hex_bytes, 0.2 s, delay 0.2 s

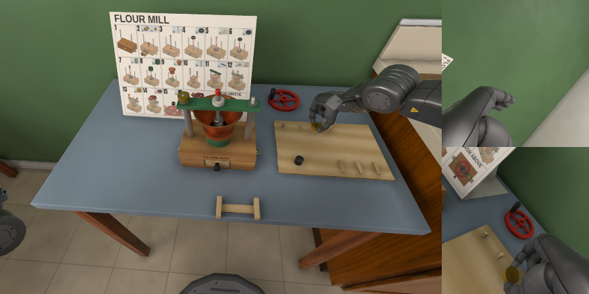R 281 445 433, 0 100 0, -28 0 96, 11, tips 15 28 124, 16 64 125, 6 44 63, -10 41 57, -21 40 52. L -424 170 203, 0 -100 0, 20 0 -98, 96, tips 15 11 123, 21 -104 125, 4 -105 125, -12 -105 122, -28 -103 103. Base. Head 4 45. Camera 1292, -1 79 62, 100 1 0

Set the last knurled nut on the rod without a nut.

94B8156A97F88007ADFFF800800800800800800800800800800800800800800800800800800800800800000800800800800800800800800800800800800800800800800800800800800
